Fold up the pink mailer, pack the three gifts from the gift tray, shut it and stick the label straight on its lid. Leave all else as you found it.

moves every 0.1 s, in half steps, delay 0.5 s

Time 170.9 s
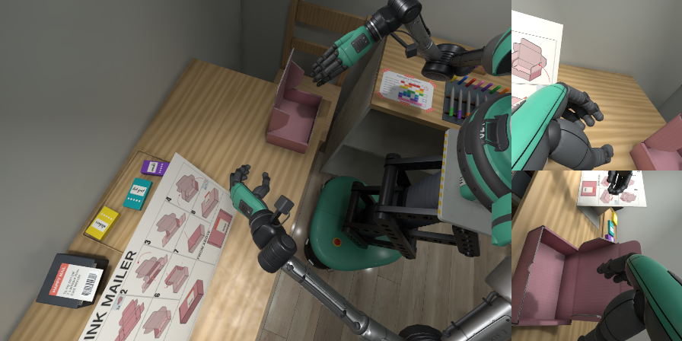C568 R559635387465590526433496426096t515487623i521605624m504607625r487607621l472604603e657641403 L503641303528552580594500467034t515478625i521429625m504428625r487428622l473426609e581624207

hold
hold
L502500500
L504498498
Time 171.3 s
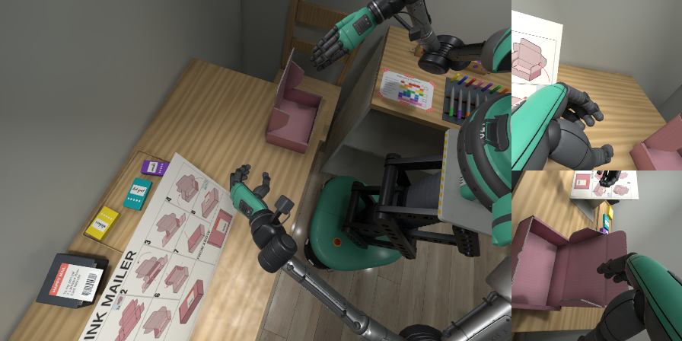C568 R558629393467590529431498428096t515487623i521605624m504607625r487607621l472604603e652637407 L503641303528552580594500467034t515478625i521429625m504428625r487428622l473426609e581624207

hold
L502498498
hold
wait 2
B503502492
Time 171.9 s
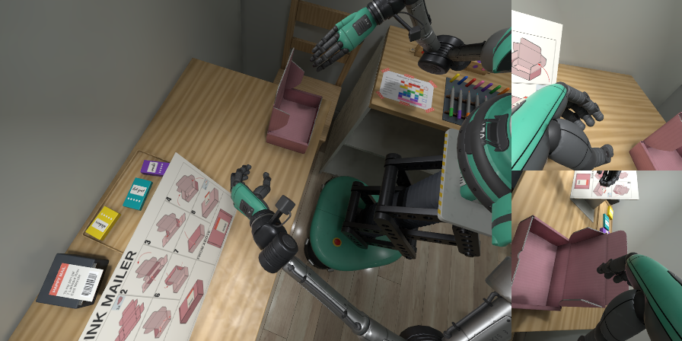C568 R558629392467590529431498428096t515487623i521605624m504607625r487607621l472604603e652637407 L504641302528552580594500467034t515478625i521429625m504428625r487428622l473426609e582624207

B508504477
B514507459
B518510446
L494502502498500498500 B522512437
R498500500 L498500500 B523512433
B523512434
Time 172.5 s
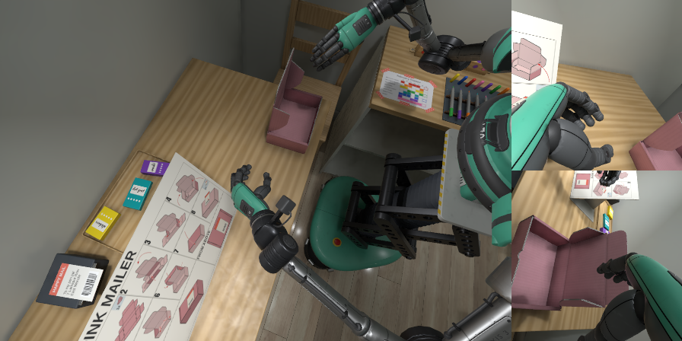C568 R559629393467590529430498428096t515487623i521605624m504607625r487607621l472604603e653637407 L504640303529552580594500466034t515478625i521429625m504428625r487428622l473426609e581624207

B520511441
B516509452
B510506468
B505502485
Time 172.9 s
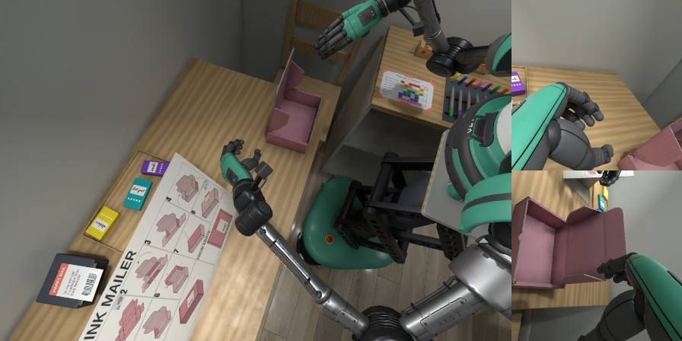C568 R565629404471590534421498439096t515487623i521605624m504607625r487607621l472604603e660637404 L497641324540553575588499453034t515478625i521429625m504428625r487428622l473426609e559624217

hold
hold
hold
hold
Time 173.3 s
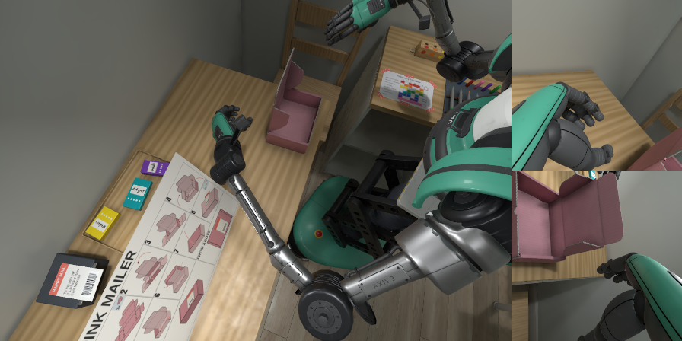C568 R573629417478590538411498454096t515487623i521605624m504607625r487607621l472604603e668637399 L493641349553553566579499438034t515478625i521429625m504428625r487428622l473426609e535624233

hold
R500504500e506498504 L500504500
R500516500e519498516 L500516500e505528507
R500534500e527506526 L500534500e508554510
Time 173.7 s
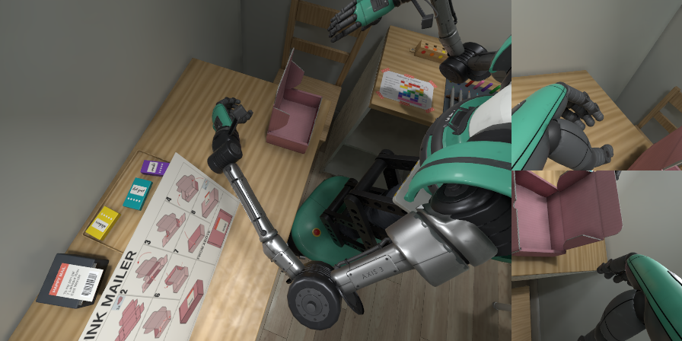C568 R576629418479590539410498456096t515487623i521605624m504607625r487607621l472604603e669637399 L493640353555553565577499436034t515478625i521429625m504428625r487428622l473426609e532624236

R500550500e528516528 L501550502499500498500e508568510
R498556501e528520524 L499556503e507570508
R498552501499500498500e523520521 L498552501e507564508
R500542500e516518520 L500542500e504556505
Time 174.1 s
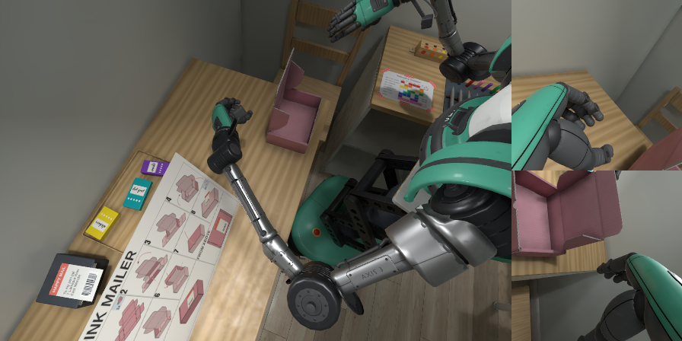C568 R575629418479590539410498456096t515487623i521605624m504607625r487607621l472604603e669637399 L493641353555553565577499436034t515478625i521429625m504428625r487428622l473426609e532624236

R502536499e516518520 L502538499e503552503
R502534499e517516521 L502532499e501552504
R500522500501500502500e514510525 L500518500501500502500e499548503
R499504498e512496519 L500504500e501530502
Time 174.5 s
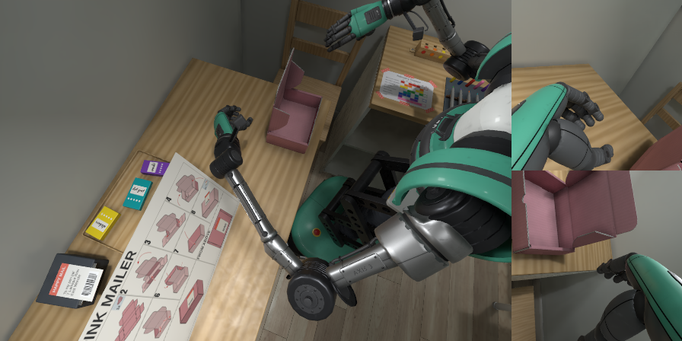C568 R575639418479590539410498457096t515487623i521605624m504607625r487607621l472604603e676640404 L493651353555553565577498436034t515478625i521429625m504428625r487428622l473426609e534637238

Re507490508
hold
hold
hold
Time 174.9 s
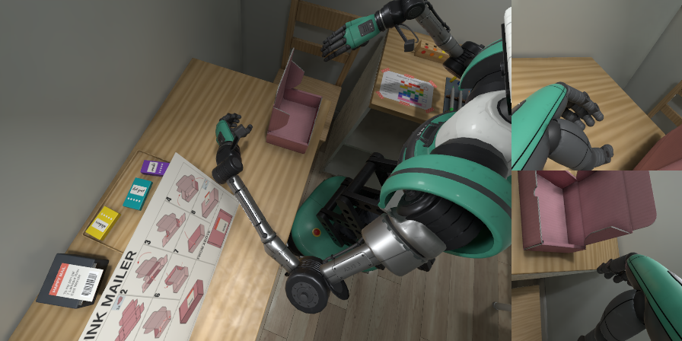C568 R576648418480590539410499457096t515487623i521605624m504607625r487607621l472604603e679643408 L493660353555553565577498436034t515478625i521429625m504428625r487428622l473426609e535648238

Li500499500
Lt499505501i499493502m501506497r500502499
Lt499516502i497481502m501521483r501517490l501508498
R502500499 Lt500527500i496472499m502525466r502531470l505526486
